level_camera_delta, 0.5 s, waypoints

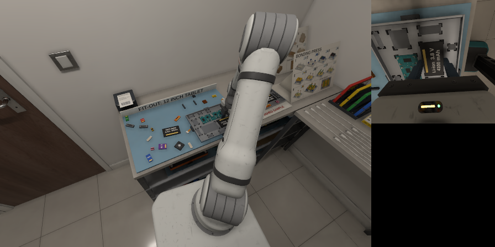R 234 666 555, 0 100 0, 42 0 -91, 53. Base. Head -17 52. Camera 697, 0 78 62, 100 0 0

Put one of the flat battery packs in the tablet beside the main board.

R500501500500500500515 B500500500
